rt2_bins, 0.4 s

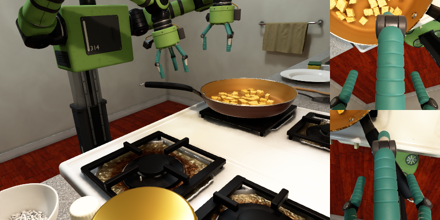R 400 103 167, 17 13 -98, 63 -78 1, 82. L 468 275 222, 0 0 -100, 0 -100 0, 102. Camera 974 -478 350, -69 63 -37, 69 72 -6

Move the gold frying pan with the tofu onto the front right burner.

0 132 129 109 128 128 128 50 128 128 128 128 128 128 0
